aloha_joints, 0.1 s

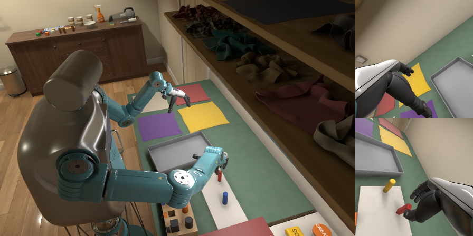R joints 74 9 -96 59 68 -36 13, 576 17 92, 0 0 -100, 71 71 0, 34, tips 15 22 125, 21 71 125, 4 71 125. L joints 23 26 8 123 19 -106 18, 460 360 243, 0 -1 -100, -97 -26 0, 96, tips 15 12 123, 21 -106 124, 4 -106 125. Torso joints 367. Base. Camera 265 -756 1033, 13 79 -60, 98 -20 -6
[0.397, 0.446, 0.132, 2.151, 0.324, -1.851, 0.316, 1.00, 0.015, 0.012, 0.123, 0.021, -0.106, 0.124, 0.004, -0.106, 0.125, 1.297, 0.161, -1.669, 1.031, 1.195, -0.626, 0.224, 0.35, 0.015, 0.022, 0.125, 0.021, 0.071, 0.125, 0.004, 0.071, 0.125, 0.367, 0.000, 0.000, 0.000]

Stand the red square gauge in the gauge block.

[0.397, 0.446, 0.133, 2.151, 0.324, -1.850, 0.316, 1.00, 0.015, 0.012, 0.123, 0.021, -0.106, 0.124, 0.004, -0.106, 0.125, 1.259, 0.137, -1.669, 0.971, 1.195, -0.588, 0.186, 0.35, 0.015, 0.022, 0.124, 0.021, 0.071, 0.125, 0.004, 0.071, 0.125, 0.367, 0.000, 0.000, 0.000]
